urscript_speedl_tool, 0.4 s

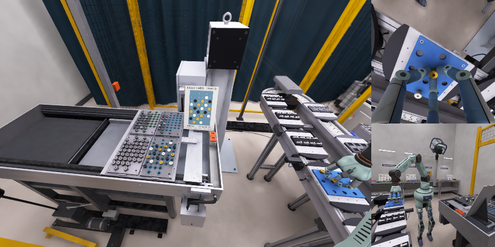R 660 585 281, 0 100 0, 9 0 100, 15, tips 0 -14 146, 14 8 146, -13 8 146. Base. Camera 626, 0 66 75, 100 0 0

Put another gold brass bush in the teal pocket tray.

speedl(in_tool([0.000, -0.001, -0.040, 0.00, 0.00, 0.00]), a=5)
rq_move(255)
set_thumb([0.000, 0.009, -0.005])
set_index([-0.014, -0.006, -0.010])
set_middle([0.013, -0.007, -0.008])
set_base([0.000, 0.000, 0.000])
